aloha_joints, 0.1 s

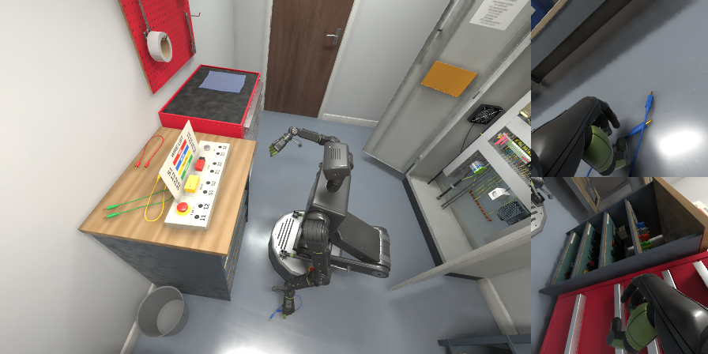R joints -10 78 18 110 118 -59 -78, 424 -345 621, 48 10 -87, 16 97 20, 15, tips 17 26 107, 17 68 107, 6 43 74, -10 40 66, -22 39 60. L joints -28 11 1 54 -34 -46 141, 12 421 33, 3 0 -100, 33 -94 1, 8, tips 17 -31 106, 18 -63 108, 6 -44 74, -10 -40 66, -22 -39 60. Torso joints 23. Base. Camera 172 718 1630, 17 -63 -76, -93 -35 8
[-0.483, 0.190, 0.015, 0.946, -0.597, -0.799, 2.466, 0.08, 0.017, -0.031, 0.106, 0.018, -0.063, 0.108, 0.006, -0.044, 0.074, -0.010, -0.040, 0.066, -0.022, -0.039, 0.060, -0.173, 1.369, 0.323, 1.922, 2.056, -1.036, -1.355, 0.15, 0.017, 0.026, 0.107, 0.017, 0.068, 0.107, 0.006, 0.043, 0.074, -0.010, 0.040, 0.066, -0.022, 0.039, 0.060, 0.023, 0.000, 0.000, 0.000]

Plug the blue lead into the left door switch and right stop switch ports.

[-0.410, 0.181, 0.007, 0.777, -0.655, -0.723, 2.541, 0.07, 0.018, -0.032, 0.105, 0.019, -0.059, 0.107, 0.006, -0.044, 0.072, -0.010, -0.040, 0.064, -0.021, -0.039, 0.058, -0.173, 1.369, 0.322, 1.922, 2.056, -1.036, -1.355, 0.15, 0.017, 0.026, 0.107, 0.017, 0.068, 0.107, 0.006, 0.043, 0.074, -0.010, 0.040, 0.066, -0.022, 0.039, 0.060, 0.023, 0.000, 0.000, 0.000]
